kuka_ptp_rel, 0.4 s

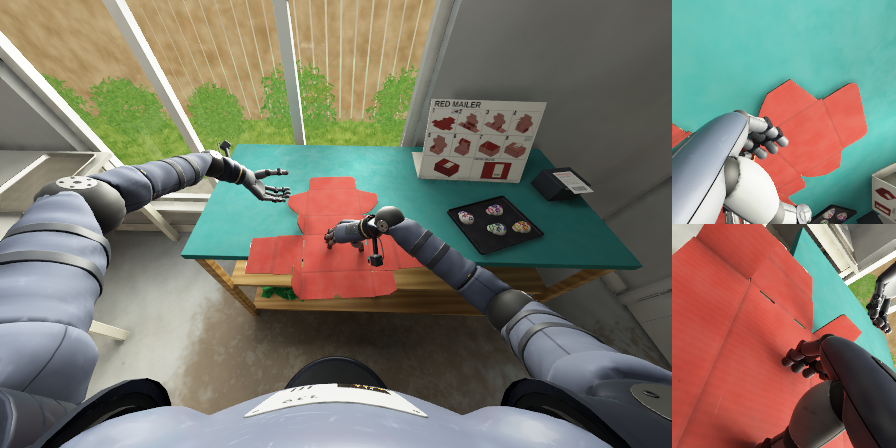R joints 33 25 -51 91 56 -58 -42, 506 -29 816, 18 0 -98, 17 99 3, 87, tips 13 -7 123, 21 95 126, 4 96 125, -12 96 122, -28 97 106. L joints 80 33 -113 47 158 -52 82, 688 170 938, 21 -97 -10, -6 -12 99, 68, tips 15 -5 124, 21 -88 126, 4 -88 125, -12 -88 122, -27 -91 109. Torso joints 746. Base. Head 0 53. Camera 118 0 1450, 61 0 -79, 0 -100 0

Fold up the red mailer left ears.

R: PTP_REL {A1 0.02, A2 -0.03, A3 -0.01, A4 -0.07, A5 0.02, A6 0.01, A7 -0.03}
R: GRIP(72.2)
R: SET_thumb({thumb_x 1.6, thumb_y 3.1, thumb_z 0.2})
L: PTP_REL {A1 -1.38, A2 -3.43, A3 1.64, A4 -7.81, A5 -0.34, A6 -6.08, A7 2.04}
